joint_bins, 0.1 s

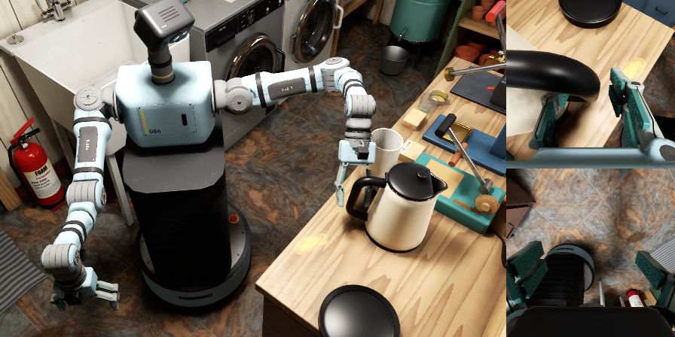R joints 70 0 46 0 -115 0, 552 -213 804, 0 0 -100, 0 -100 0, 120. L joints 17 101 97 -75 65 -1, 426 472 990, 63 -10 -77, -16 -99 0, 54. Torso joints 166. Camera 1079 146 1864, -67 7 -74, 10 99 0

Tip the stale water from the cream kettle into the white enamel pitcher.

128 128 128 128 128 128 255 128 128 128 128 128 128 116 128
